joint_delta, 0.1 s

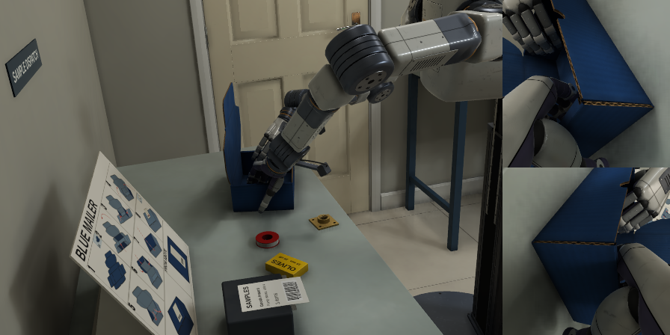R joints 21 35 -38 102 53 -43 -70, 566 -117 832, 67 1 -74, 2 100 3, 62, tips 15 8 124, 21 86 125, 3 85 126, -12 86 122, -27 88 109. L joints 93 32 -137 94 20 -3 31, 570 105 821, 46 2 -89, -2 100 1, 57, tips 15 -11 125, 21 -82 125, 4 -83 125, -13 -83 122, -27 -86 109. Torso joints 724. Base. Camera 514 1348 1440, 6 -92 -39, -100 -2 -9

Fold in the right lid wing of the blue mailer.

R530523457495511525526501t500500500i499500500m500500499r500500500l500500500 L496481486487505494504505t500500499i505490501m500500500r500500500l499501500 T498
